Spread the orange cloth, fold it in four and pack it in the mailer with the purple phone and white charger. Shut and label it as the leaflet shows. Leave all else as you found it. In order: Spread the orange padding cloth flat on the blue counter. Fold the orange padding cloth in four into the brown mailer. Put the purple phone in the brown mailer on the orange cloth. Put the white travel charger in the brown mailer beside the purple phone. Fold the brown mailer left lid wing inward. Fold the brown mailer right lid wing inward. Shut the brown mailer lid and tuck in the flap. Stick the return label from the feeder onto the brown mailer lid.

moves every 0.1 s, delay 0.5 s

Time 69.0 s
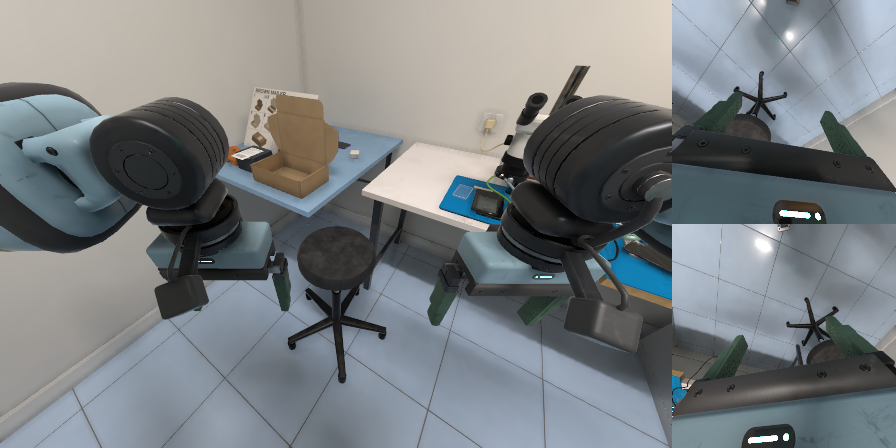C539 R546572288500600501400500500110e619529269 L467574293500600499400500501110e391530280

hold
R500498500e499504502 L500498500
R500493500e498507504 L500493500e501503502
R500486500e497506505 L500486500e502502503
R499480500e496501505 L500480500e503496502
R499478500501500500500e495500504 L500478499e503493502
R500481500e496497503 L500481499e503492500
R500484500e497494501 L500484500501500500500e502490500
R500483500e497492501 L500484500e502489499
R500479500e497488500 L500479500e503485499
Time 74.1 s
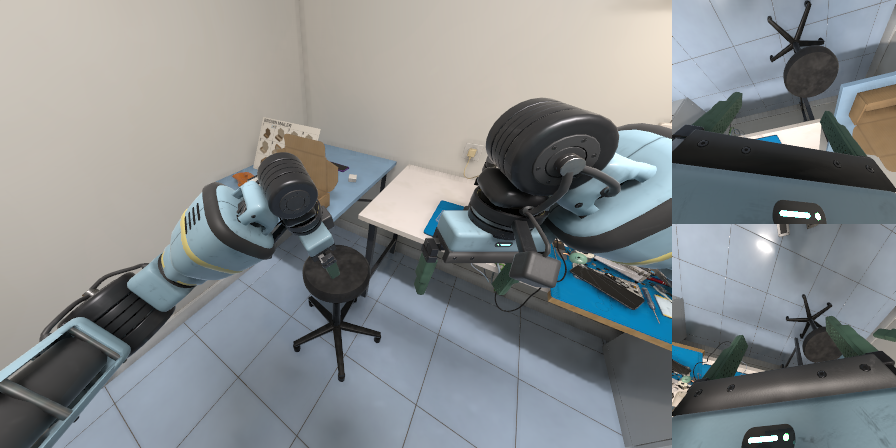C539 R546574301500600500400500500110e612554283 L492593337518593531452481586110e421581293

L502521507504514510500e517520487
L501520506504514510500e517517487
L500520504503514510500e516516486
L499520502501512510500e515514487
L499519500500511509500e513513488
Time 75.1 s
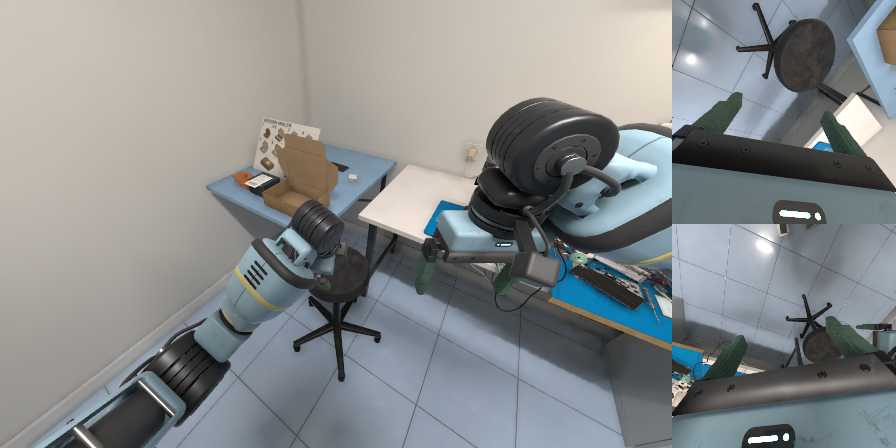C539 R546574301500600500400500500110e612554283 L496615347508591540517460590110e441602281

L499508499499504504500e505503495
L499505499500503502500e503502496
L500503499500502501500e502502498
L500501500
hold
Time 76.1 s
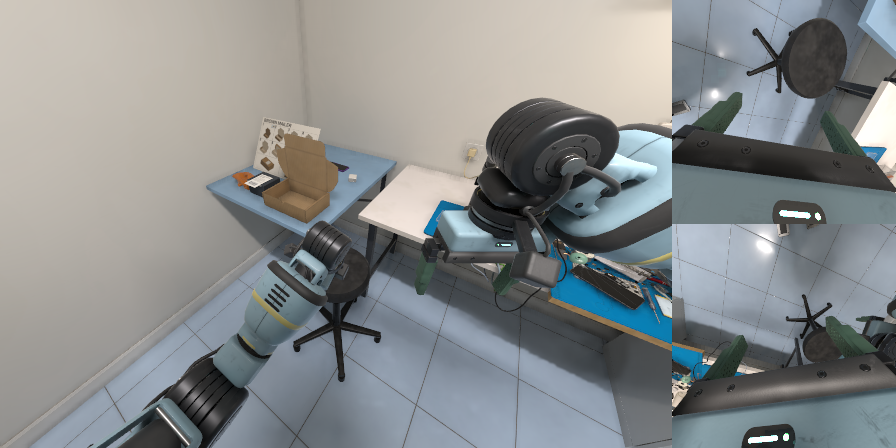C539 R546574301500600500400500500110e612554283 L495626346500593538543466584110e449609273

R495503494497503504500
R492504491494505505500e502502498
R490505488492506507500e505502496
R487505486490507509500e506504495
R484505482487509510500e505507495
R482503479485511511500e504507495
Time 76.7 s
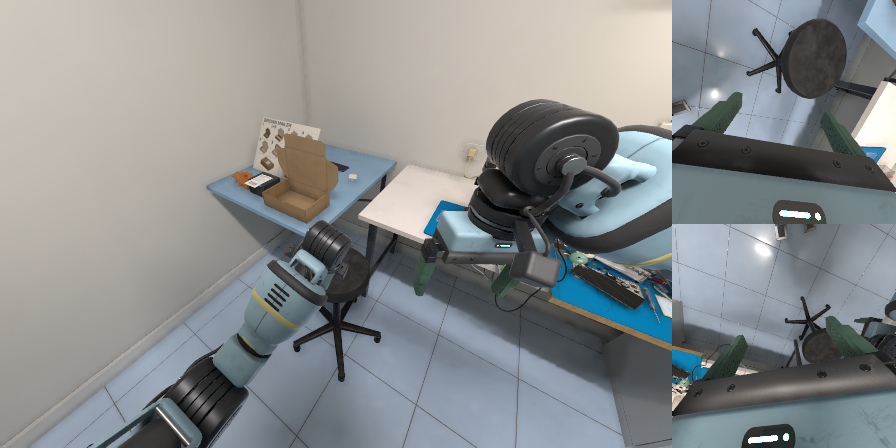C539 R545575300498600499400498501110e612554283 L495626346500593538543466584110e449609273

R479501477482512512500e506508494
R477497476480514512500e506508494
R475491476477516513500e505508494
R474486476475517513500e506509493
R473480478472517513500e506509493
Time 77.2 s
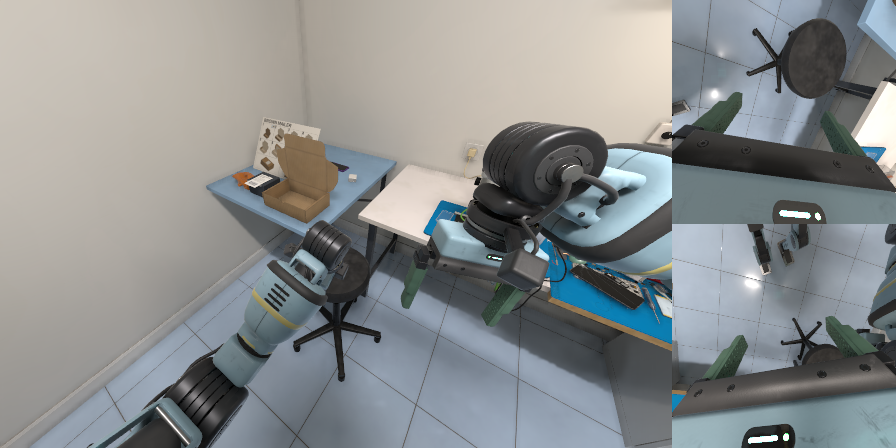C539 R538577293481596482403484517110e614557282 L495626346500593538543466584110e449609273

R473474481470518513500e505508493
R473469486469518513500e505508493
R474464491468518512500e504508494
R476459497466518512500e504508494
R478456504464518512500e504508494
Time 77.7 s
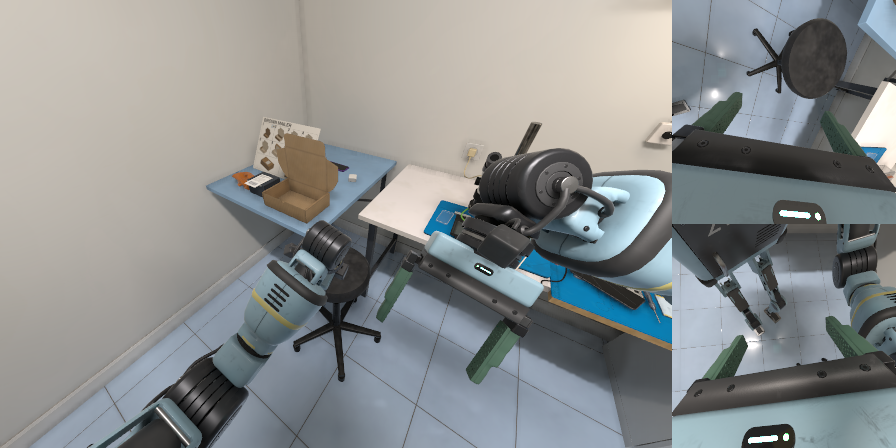C539 R525573280451575455418477552110e617561278 L495626346500593538543466584110e449609273

R481456511462518511500e503508494
R485457519460517510500e503508494
R489459527458517509500e503508494
R493464534457516508500e503508494
R497472539456515508500e503508494
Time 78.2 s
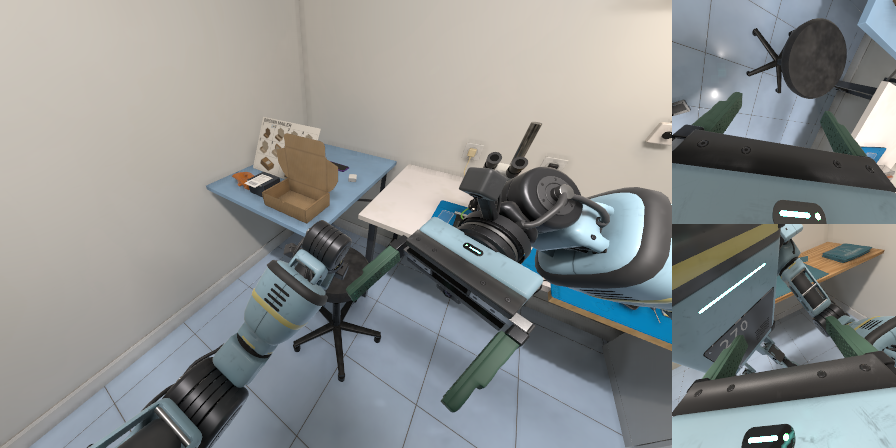C539 R511554275420528446445503584110e620564275 L495626346500593538543466584110e449609273

R500480544455515507500e503507494
R503489548454514506500e503508494
R506498549454513506500e502507494
R508510549454513505500
R509519546454512504500
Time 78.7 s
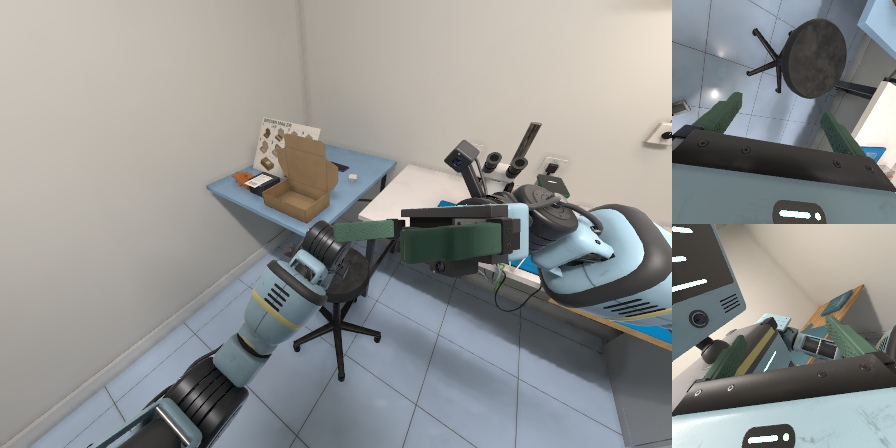C539 R504532288406479473466560572110e621568272 L495626346500593538543466584110e449609273

R511527541455511504500
R511535536456511503500
R512541530458511502500e501507495
R512544523459511501500
R512546515461510501500
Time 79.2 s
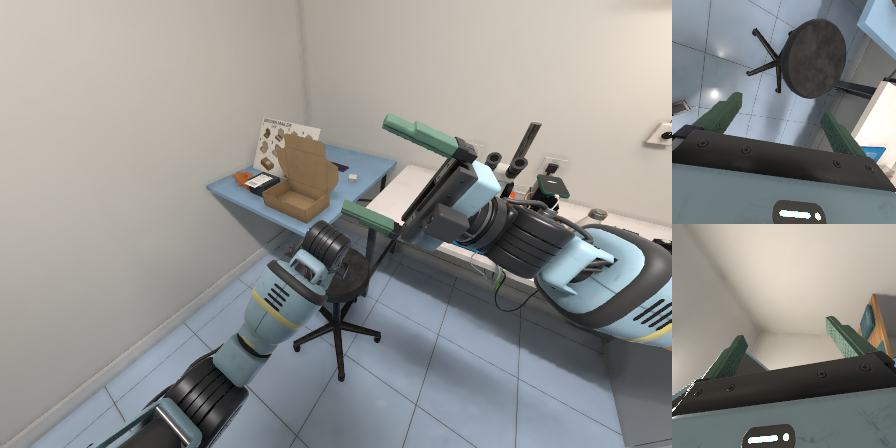C539 R507531314409467524468594509110e623572269 L495626346500593538543466584110e449609273

R511546508464509500500 L500499500
R511546503466509499500e501504496
R511543498469508498500e500505497
R510540493472507497500e500504498
R509536490475506497500e500503498
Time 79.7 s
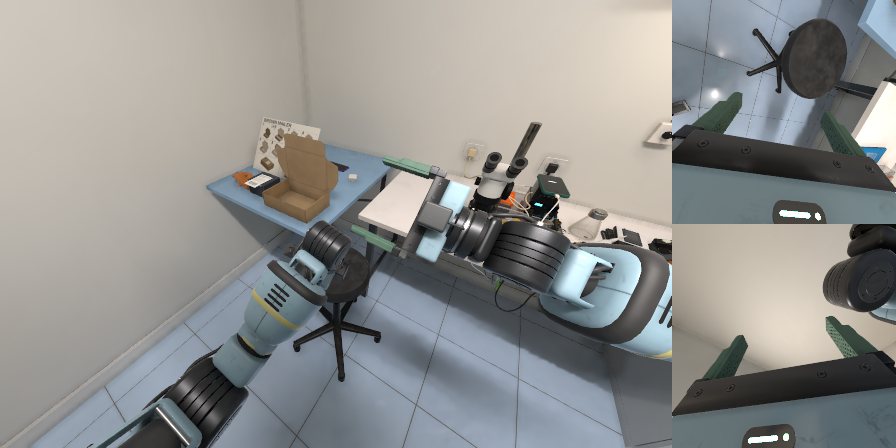C539 R514552331419497558458572445110e624574266 L495626346500593538543466584110e449609273

R509532488477506497500e500502498
R509529487479505496500e500501499
R507524487482504496500e500501499
R506520487485504497500e500501499
R505516489488503497500e500501500
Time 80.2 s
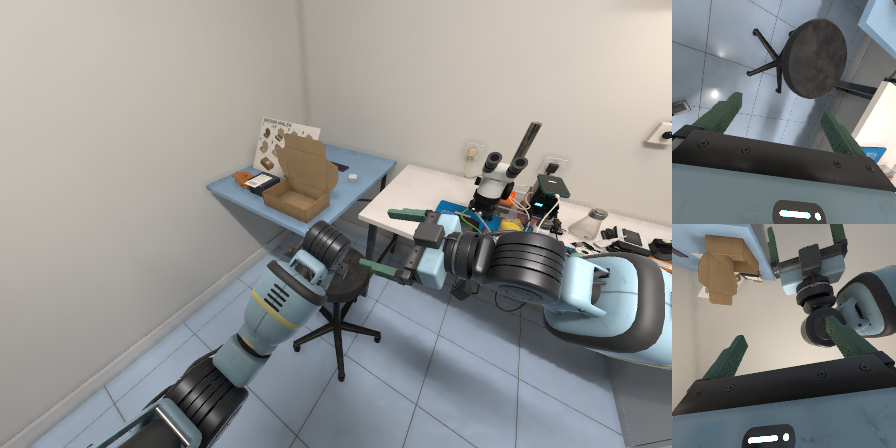C539 R520575330429535561448532421110e625577264 L495626346500593538543466584110e449609273

R505514490490502497500e500502500
R504509493493502498500
R503506495495501499500
R501502498
hold
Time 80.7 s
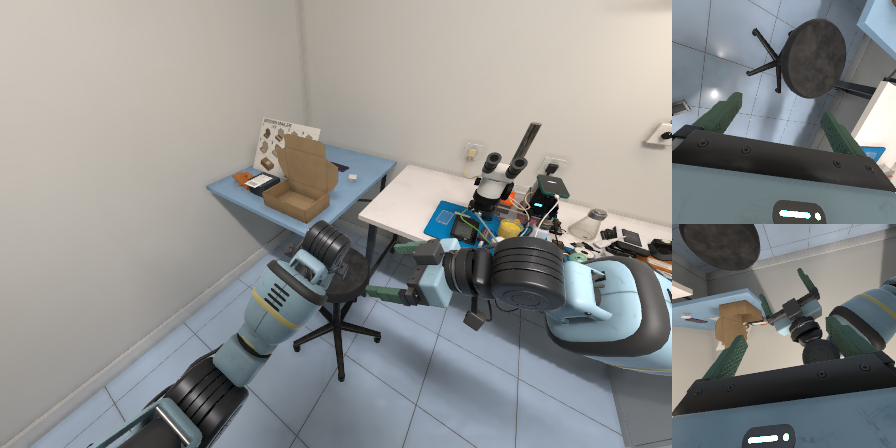C539 R524589323436558551441507419110e625578263 L495626346500593538543466584110e449608273

hold
Re497506499
Re492517498
Re489525497
Re486528496
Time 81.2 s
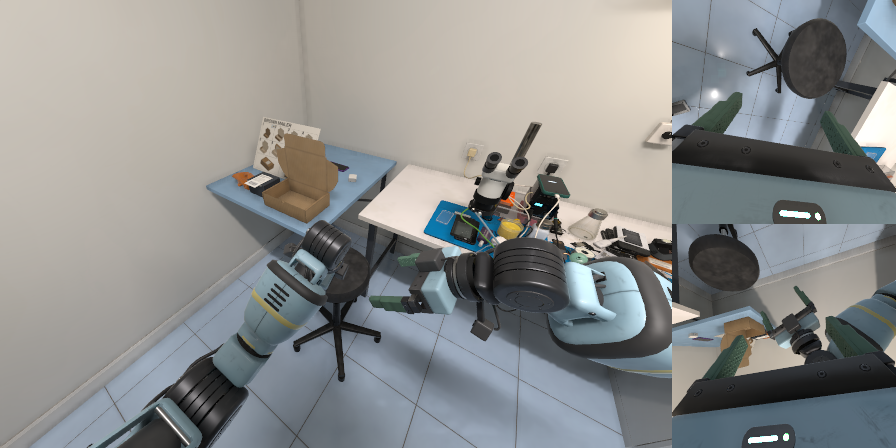C539 R525593320439564546440500420110e625578262 L495626346500593538543466584110e449609273

Re484528496
Re482528496
R500500501e479529495
Re477528495
Re477526495
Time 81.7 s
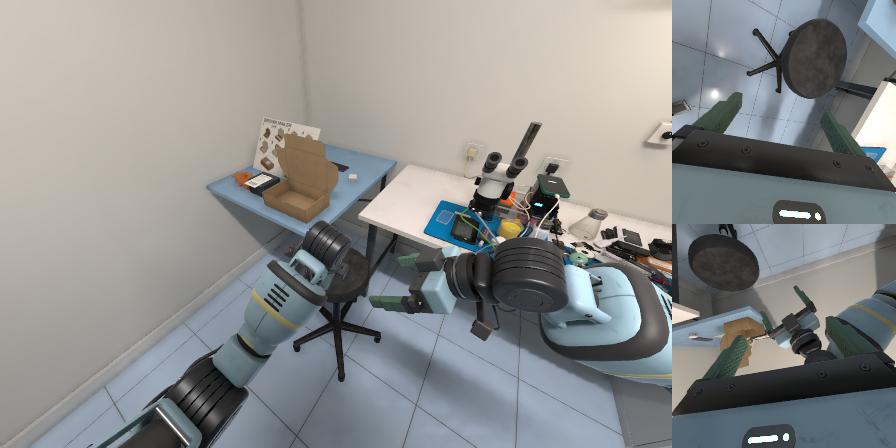C539 R525593320439564546440500420110e622584261 L495626346500593538543466584110e449609273

R500501500
Re494506499
hold
hold
hold
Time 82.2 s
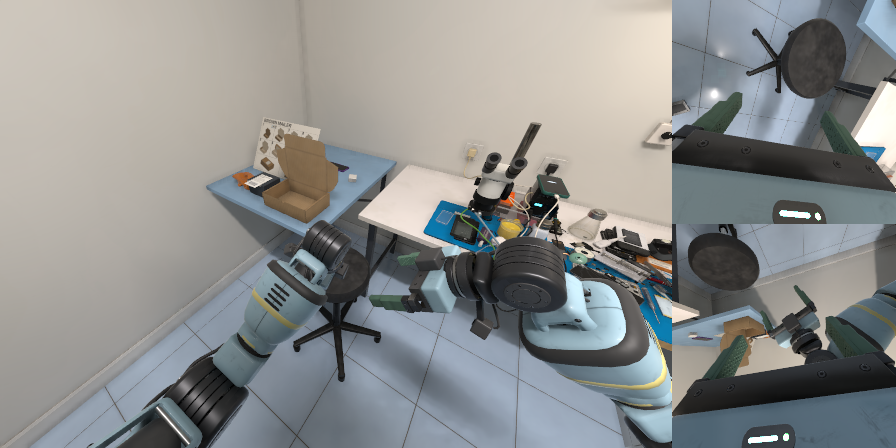C539 R525593320439564546440500420110e612600259 L495626346500593538543466584110e449609273

hold
B502502500
B504505499
B507508499
B509510499
B511512499
B513514498
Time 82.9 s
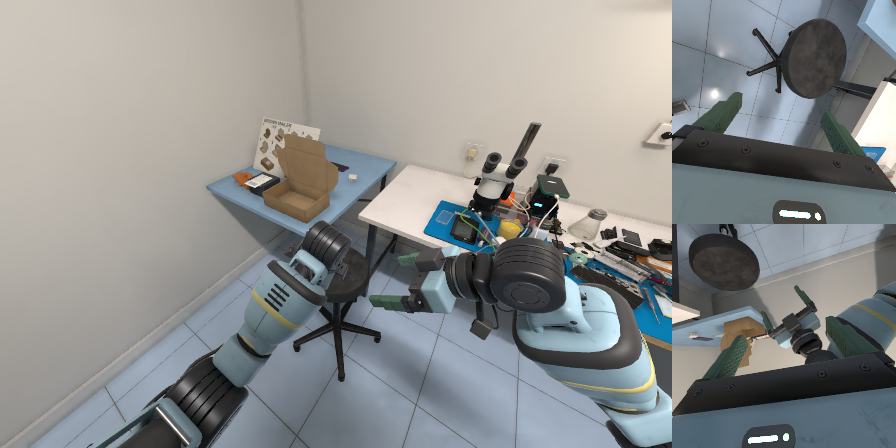C539 R525593320439564546440500420110e608604258 L495626346500593538543466584110e449609273

B515516498
B517519498
B519521498
B521523497
B523525497
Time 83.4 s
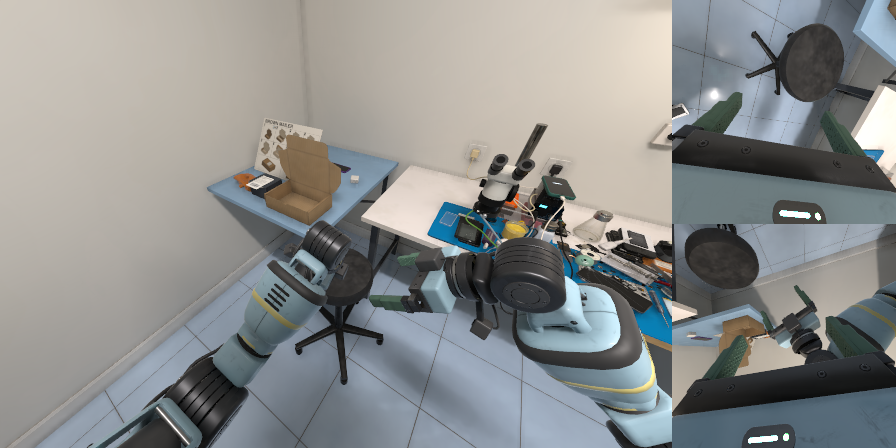C539 R525593320439564546440500420110e608604258 L495626346500593538543466584110e449609273

B525527497
B526529497
B528531497
B529532496
B530533496
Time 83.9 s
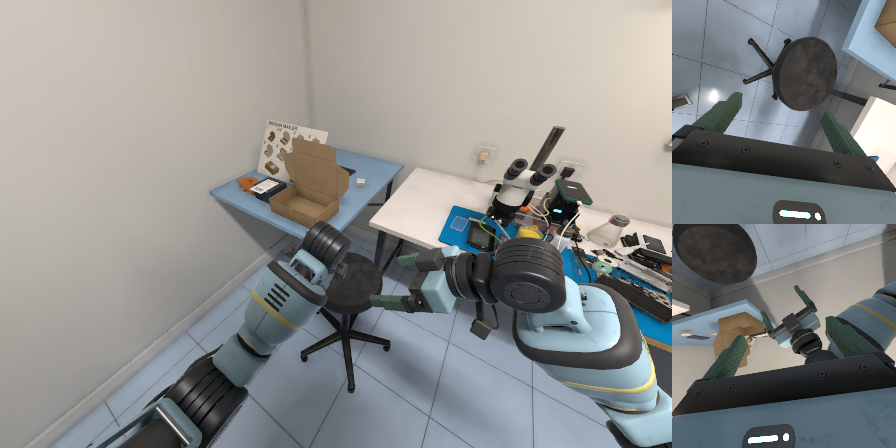C539 R525593321439564546440500420110e608604259 L495626346500593538543466584110e448609274

B532534496
B533536496
B533536496
B534537496
B535538496
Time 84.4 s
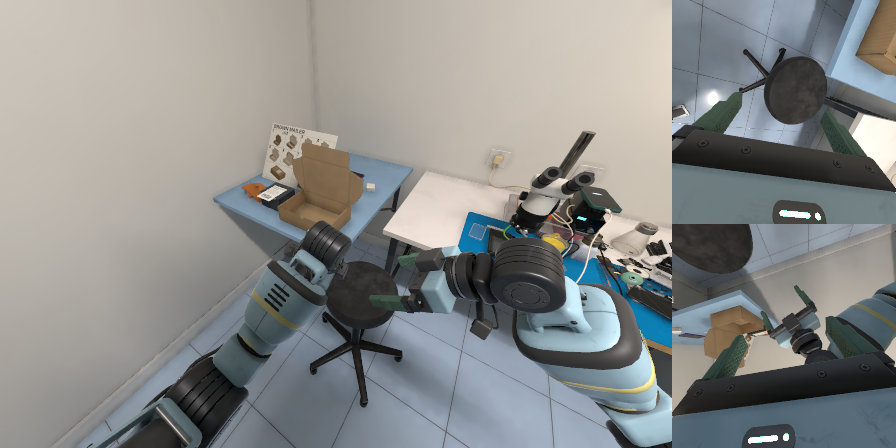C539 R525593320439564546440500420110e608604258 L495626346500593538543466584110e449609273

B536539495
B536540495
B536540495
B536540496
B536539496
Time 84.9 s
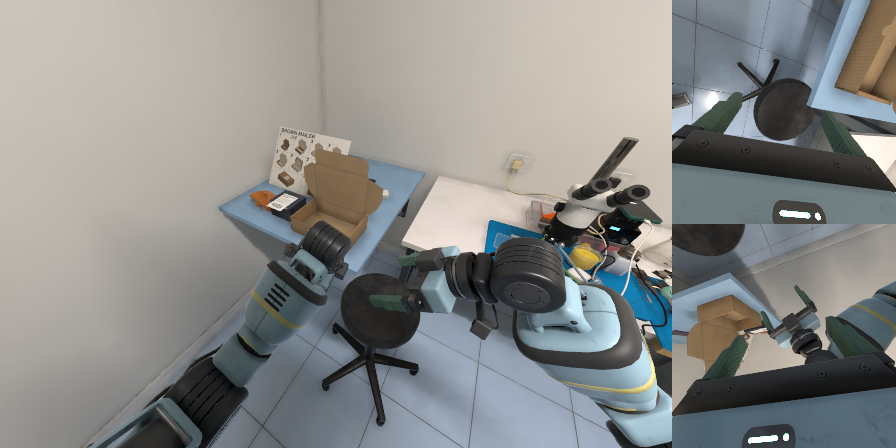C539 R525593320439564546440500420110e608604258 L495626346500593538543466584110e449609273

B537539495
B536539495
B536540495
B535539496
B534538496
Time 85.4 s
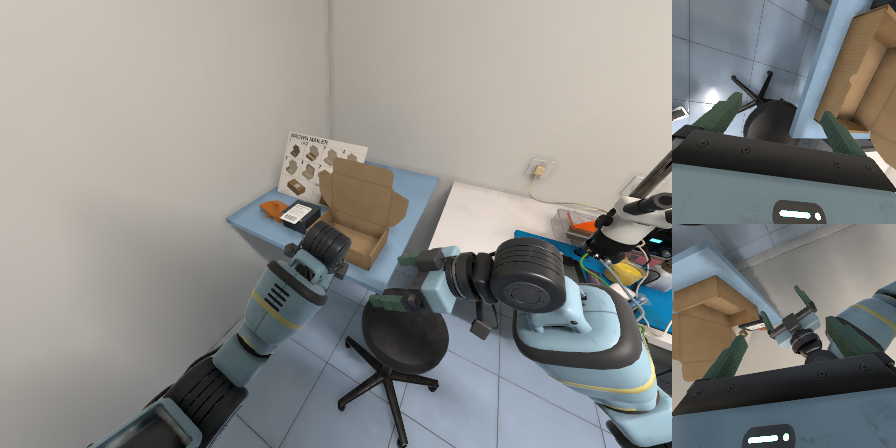C539 R525593320439564546440500420110e608604258 L495626346500593538543466584110e449609273

B534537496
B533535496
B531534496
B530533496
B529532496
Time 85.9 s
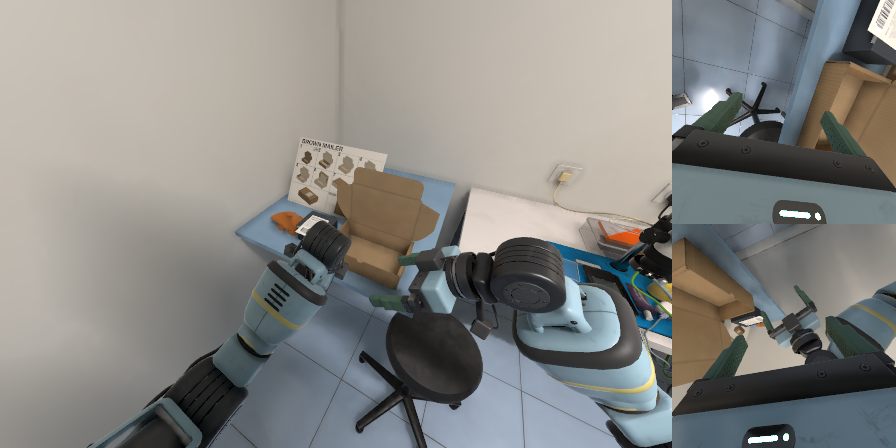C539 R525593320439564546440500420110e606604260 L495626346500593538543466584110e447609275

B528531497
B526529497
B525527497
B523525497
B521523497
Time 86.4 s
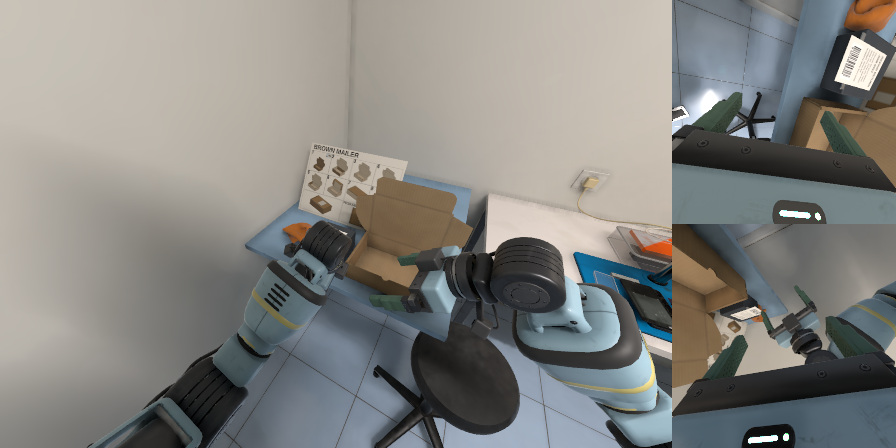C539 R525593320439564546440500420110e608604259 L495626346500593538543466584110e448609273

B520521497
B518519498
B515517498
B513515498
B511513499
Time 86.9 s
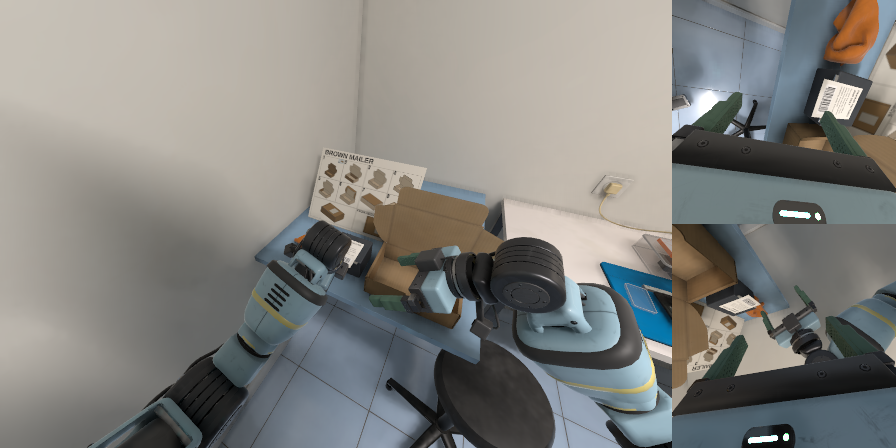C539 R525593320439564546440500420110e608604258 L495626346500593538543466584110e449609273

B509510499
B507507499
B505505499
hold
B504502500
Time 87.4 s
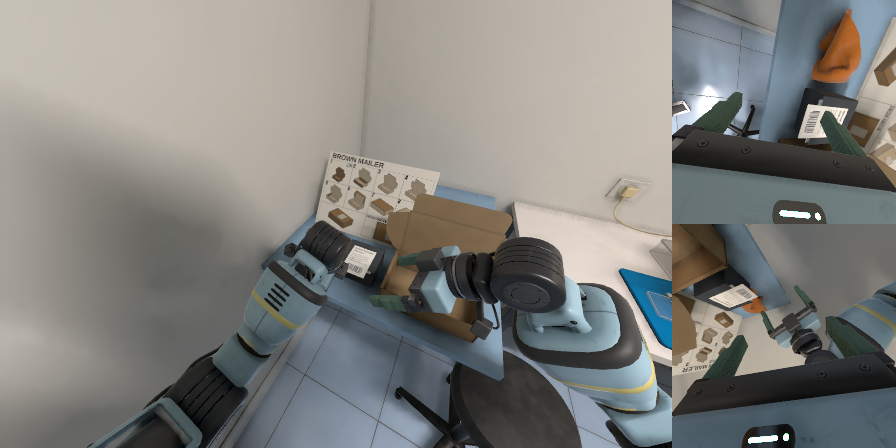C539 R525593320439564546440500420110e608604258 L495626346500593538543466584110e449609273

B514504500
B528507499
B541510498
B551513497
B556514497
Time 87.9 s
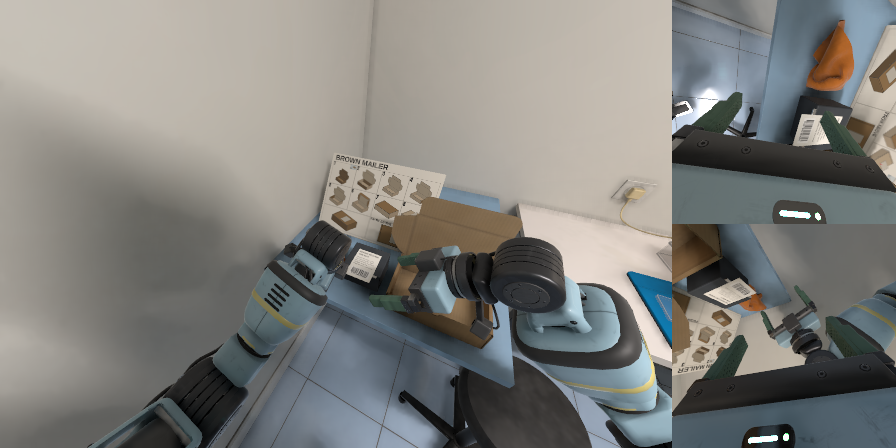C539 R525593320439564546440500420110e608604258 L495626346500593538543466584110e449609273

B556514497
B552513497
B544511497
B532508498
B519505499
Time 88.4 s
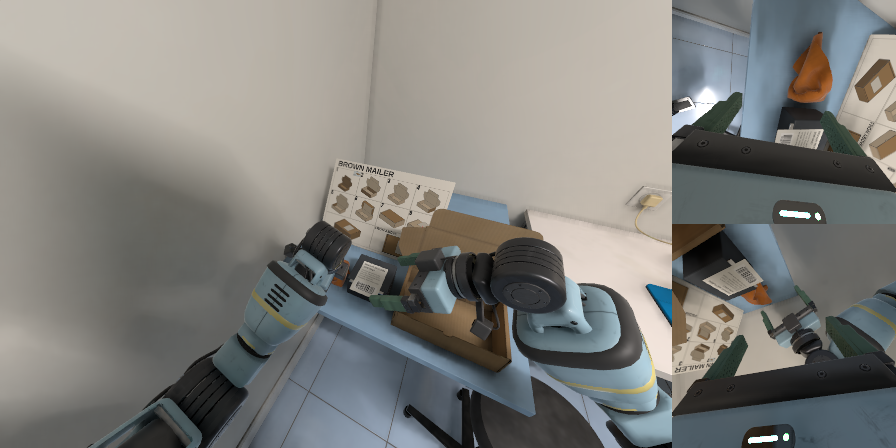C539 R525593321439564546440500420110e608604259 L495626346500593538543466584110e448609274

hold
hold
hold
hold
hold
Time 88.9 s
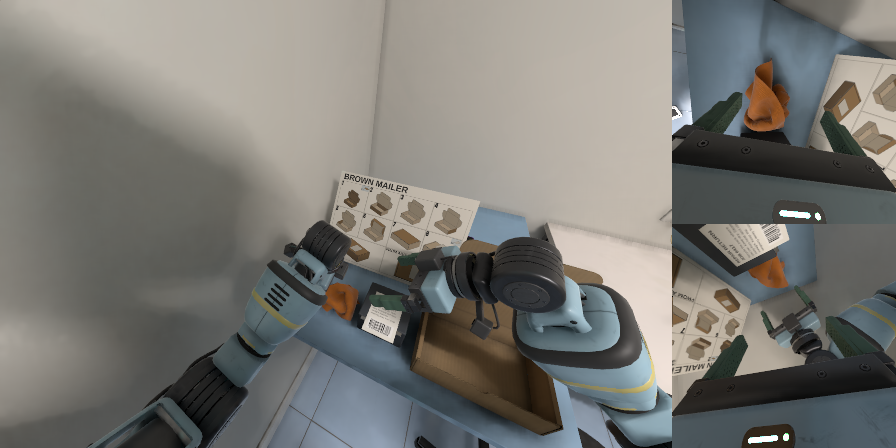C539 R525593320439565546440500420110e608604257 L495626346500593537543466584110e449608272

hold
hold
L495506501496497501479
L489513504493494502460
L487515505491492502462
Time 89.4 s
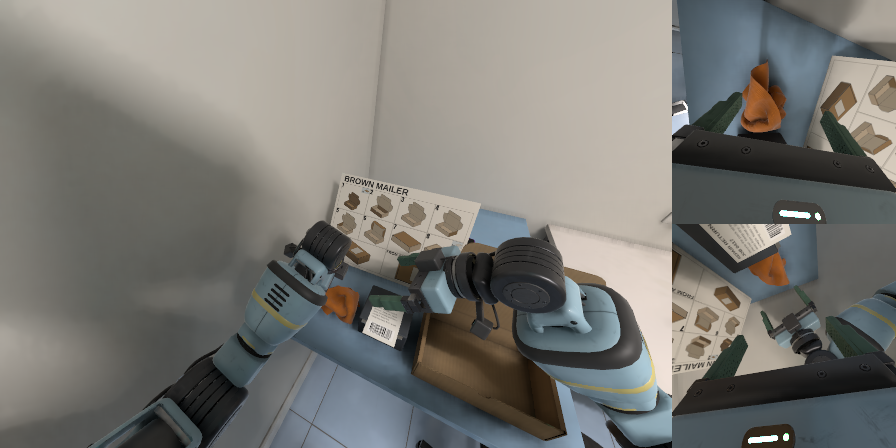C539 R525593321439564546440500420110e608604259 L495626346500593538543466584110e449609274

L487515504491492502460
L488515503491493502469
L488515504491493502463
L488514504491492502500
L489513503492493502500
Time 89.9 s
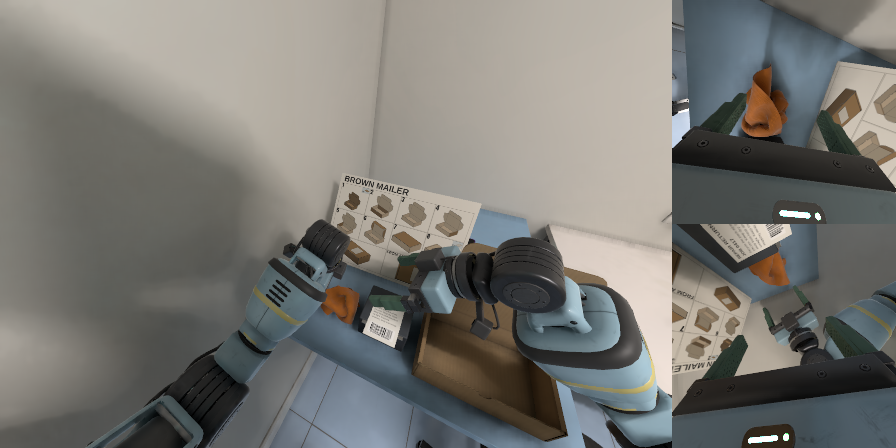C539 R525593320439564546440500420110e608604259 L492629347497594533540471587092e449608274

L493508502495496502500
hold
hold
hold
L500509500
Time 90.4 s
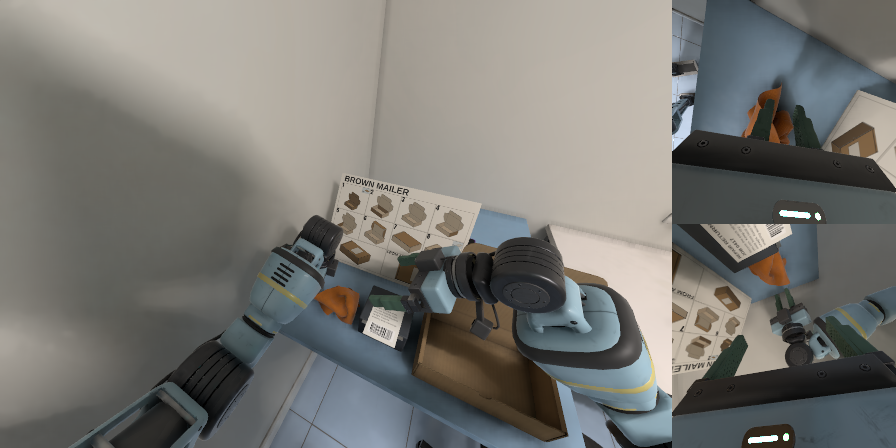C539 R525593320439564546440500420110e608604258 L486637349490598515527489596026e451603278

L499518500
L499522500
L499520500
L499520500
L499519500
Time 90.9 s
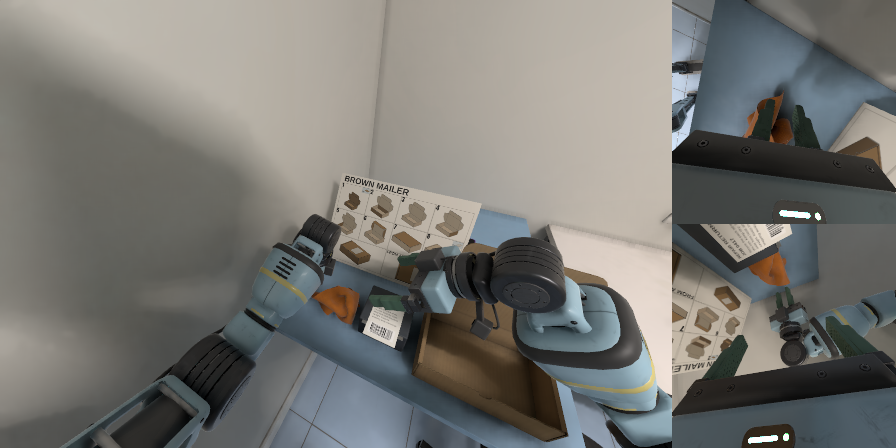C539 R525593320439564546440500420110e608604259 L484639349488599510524493597026e452601280

L500512500
hold
hold
L500501500
hold
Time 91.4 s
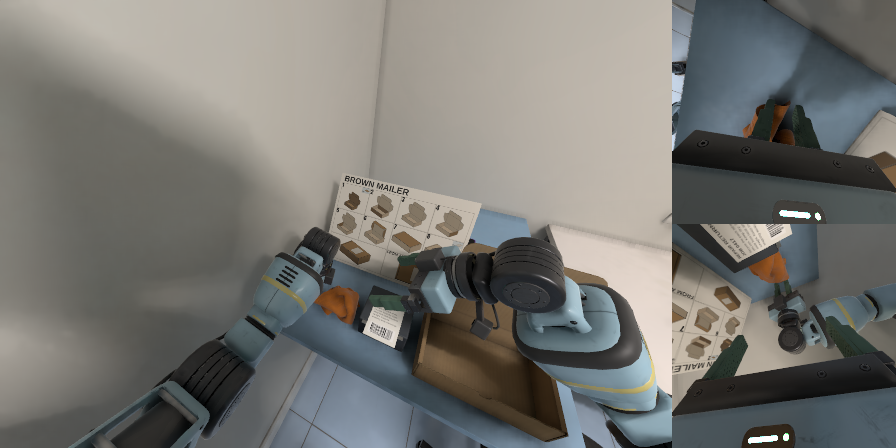C539 R525593320439564546440500420110e608604259 L484650349488599510524493597026e451603278

L500502500
L500503500
L500504500
hold
hold
R500500501500500500486 L500503500500500500495
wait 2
L500503500501500500497
hold
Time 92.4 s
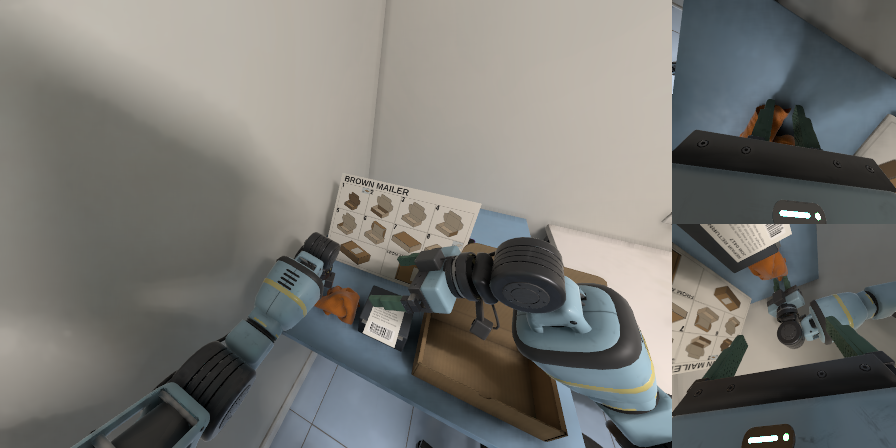C539 R525593321439564546440500420110e608604259 L484653350488599510524493597026e452604278

hold
hold
R500500500500500500486 L499503500500500500497
hold
hold
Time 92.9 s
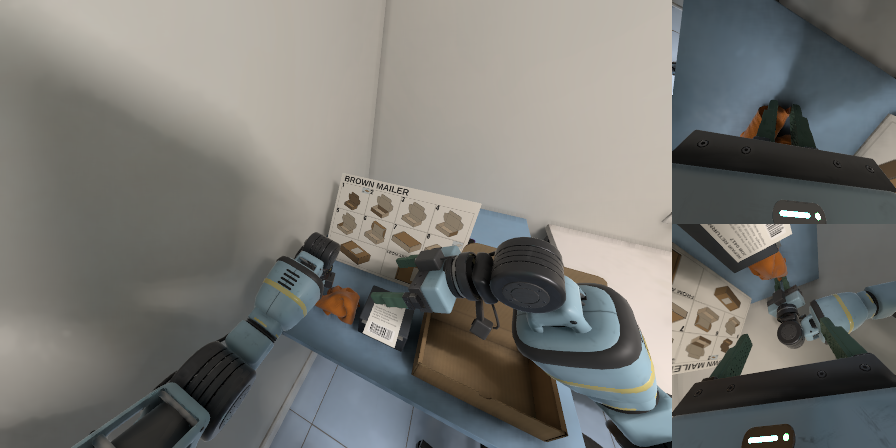C539 R525593321439564546440500420096e608604259 L484653349488599510524493597019e452604278

hold
R500501501500500500486 L500503500500500500494
hold
R500500500
L499502500
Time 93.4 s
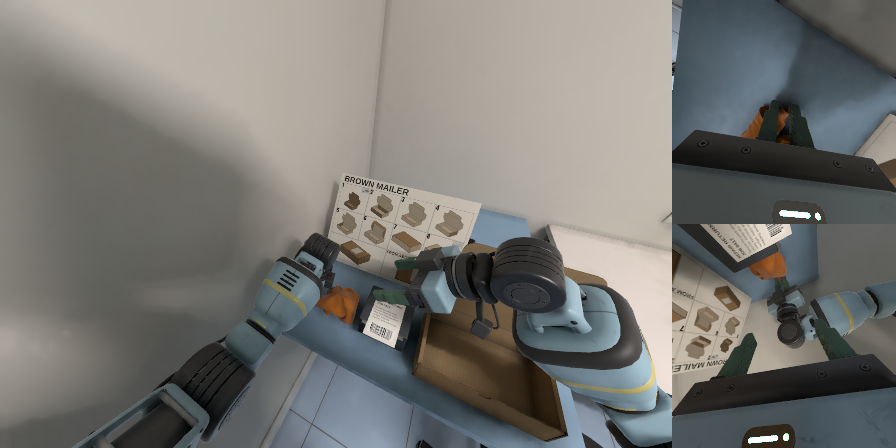C539 R525593320439564546440500420082e608604259 L484653349488599510524493597016e451604278

R500500500500500500486 L499502500500500500497
hold
L500502500500499500504
hold
R500500501500500500486 L500502500500500500495
hold
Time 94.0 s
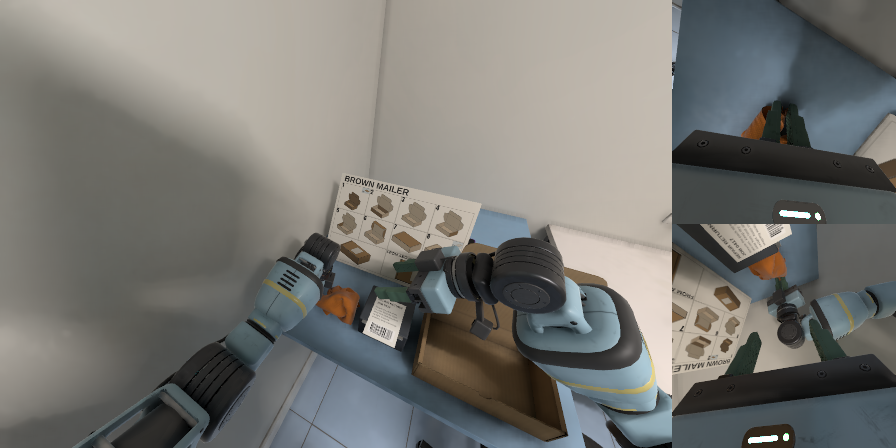C539 R525593320439564546440500420068e608604259 L484653349488599510524493597010e451604278

hold
L499501500
hold
hold
L502487499
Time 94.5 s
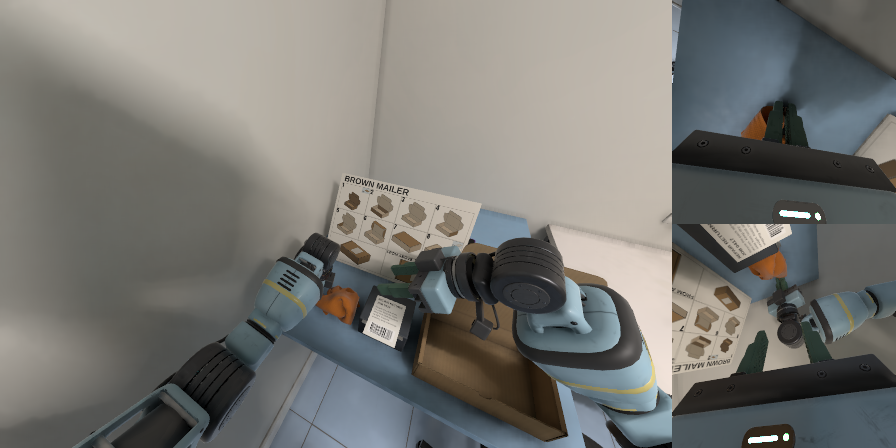C539 R525593320439564546440500420041e608604259 L484653349488599510524493597003e452604277

L505473497
L507463497
L507462496501500500500
L508458498507500498500
L508454499514501495500
L508450498517501494500
L508447498518501494500
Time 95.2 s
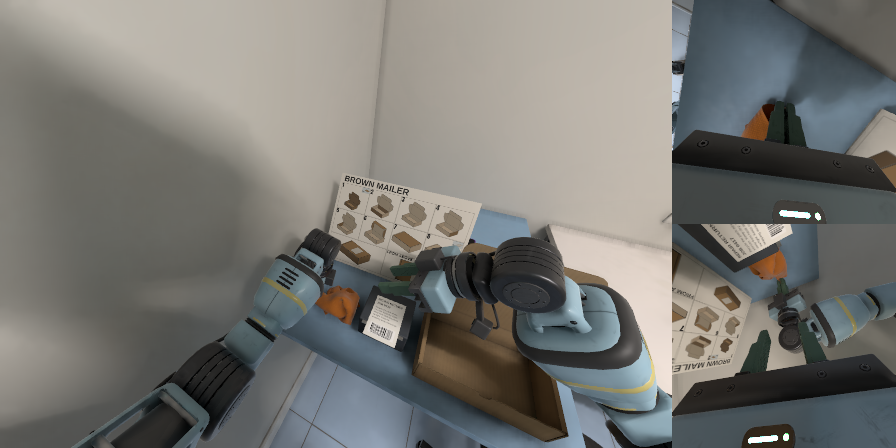C539 R525593321439564546440500420040e608604258 L485647349488599511524492597003e452604278

L508445499518501494500e500501499
L508446499518501494500e502499501
L508445499518501494500e502496503
L508445498518501495500
L508444498518501494500
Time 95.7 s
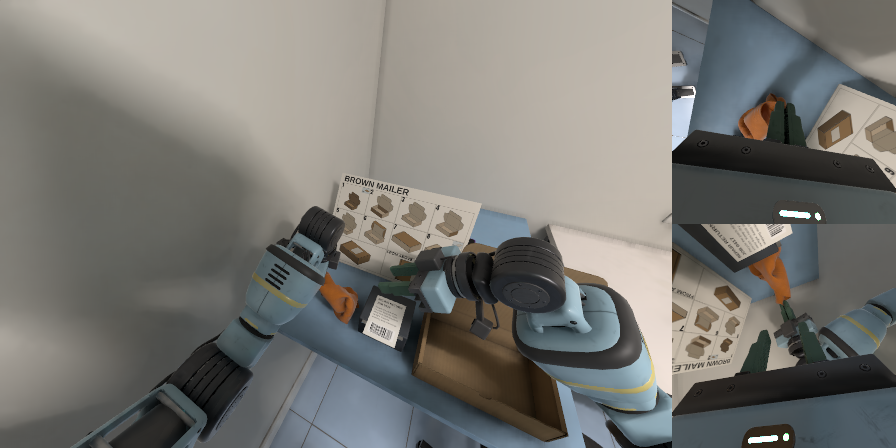C539 R525593321439564546440500420040e608604259 L489623347494596528524474594003e450604277

L508444498518501494500
L508444498518501494500
L507444498518501494500
L507444498518501494500
L507442497518501494500
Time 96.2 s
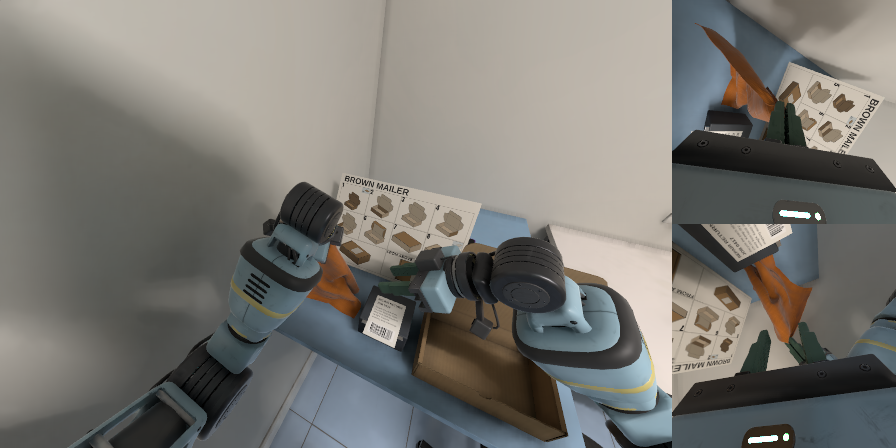C539 R525593321439564546440500420040e608604259 L492596347504583556521445581003e450603278

L507442496518500494500e507483510
L507447496517501495500e507485508
L504466498511501497500
L501489500504500499500
hold
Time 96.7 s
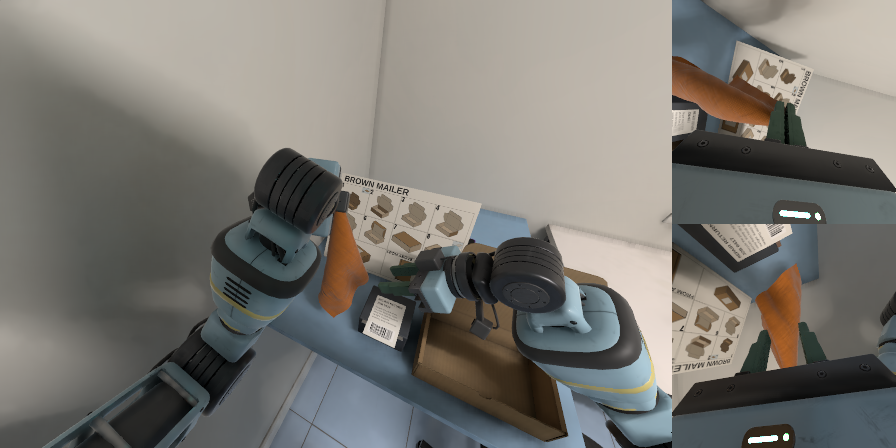C539 R525593321439564546440500420040e608604259 L496565346513559580514419557003e452596284

hold
hold
hold
hold
hold
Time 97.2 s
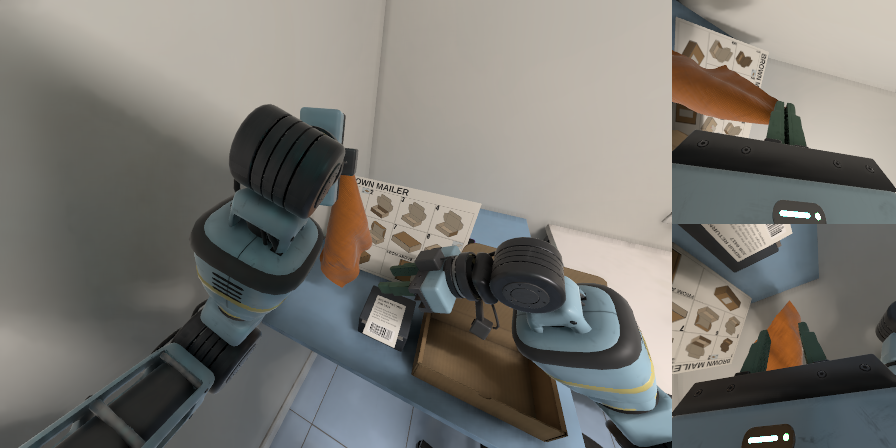C539 R525593321439564546440500420040e608604259 L499540344518534592507406534003e454590287

hold
hold
hold
hold
hold
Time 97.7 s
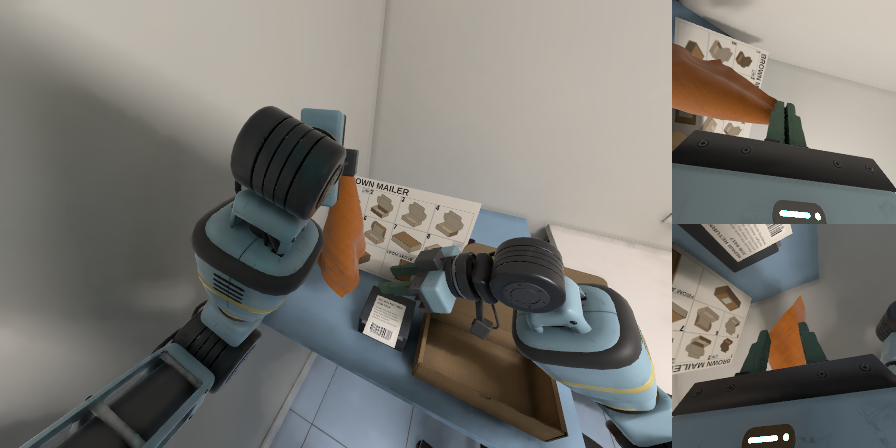C539 R525593321439564546440500420040e608604259 L499540344518534592507406534003e454590287

hold
hold
hold
hold
hold
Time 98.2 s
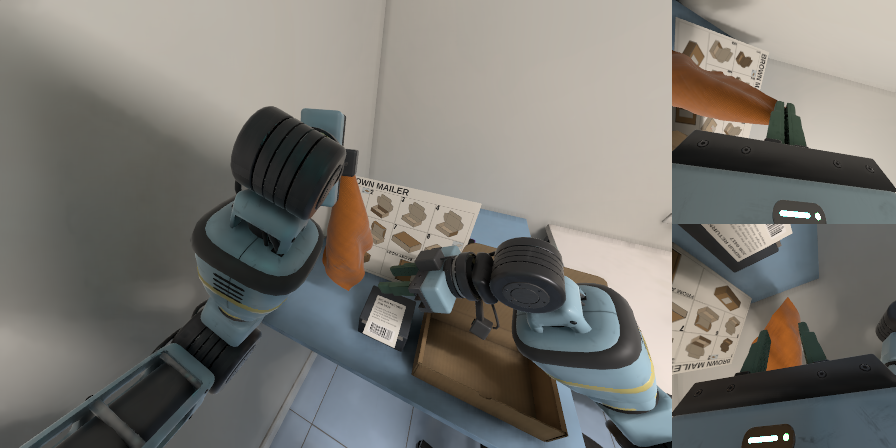C539 R525593321439564546440500420040e608604259 L499540344518534592507406534003e454590287

hold
hold
hold
hold
hold
